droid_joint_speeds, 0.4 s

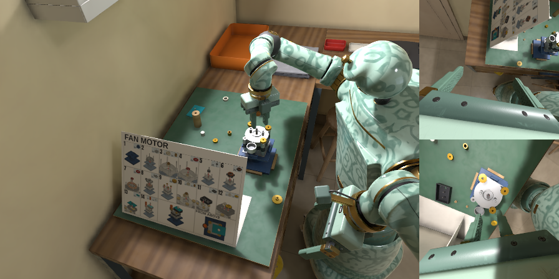R joints 126 26 -80 102 -114 130 107, 453 -80 1059, 0 0 -100, -96 -29 0, 31. L joints 140 83 -75 122 -108 124 -26, 401 340 1135, 43 -26 -86, -50 -87 1, 110. Torso joints 202. Base. Camera 568 626 1728, 6 -70 -72, -99 3 -11

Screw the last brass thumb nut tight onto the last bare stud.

[0.00, 0.01, 0.00, 0.01, 0.00, 0.00, 0.00, 0.71, 0.01, -0.01, 0.00, 0.01, 0.00, 0.00, 0.01, 0.00, 0.000, 0.058, -0.022, 0.301]
